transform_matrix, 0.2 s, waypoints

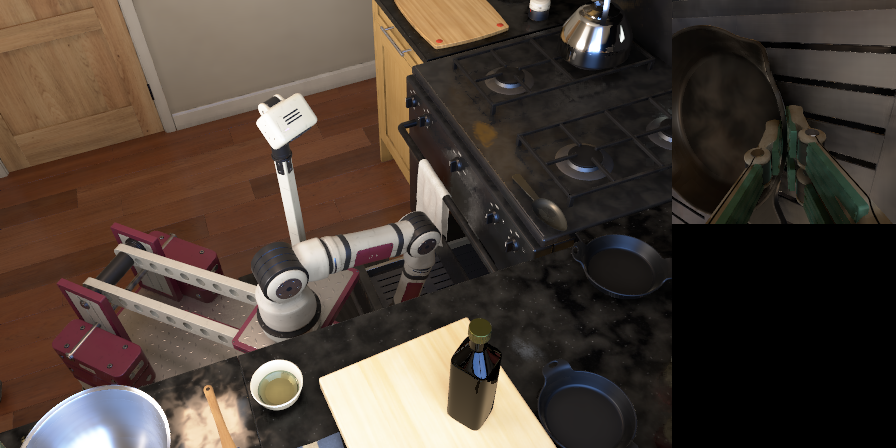R 662 322 57, 41 21 -89, -55 -72 -42, 3. Camera 1040 -773 1921, -37 58 -73, 89 45 -9
matrix: 0.729 -0.548 0.409 0.662 -0.660 -0.722 0.209 0.322 0.181 -0.422 -0.888 0.057; gripper: 0.003

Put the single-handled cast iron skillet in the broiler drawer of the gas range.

matrix: 0.728 -0.545 0.416 0.662 -0.662 -0.717 0.218 0.322 0.180 -0.434 -0.883 0.055; gripper: 0.000
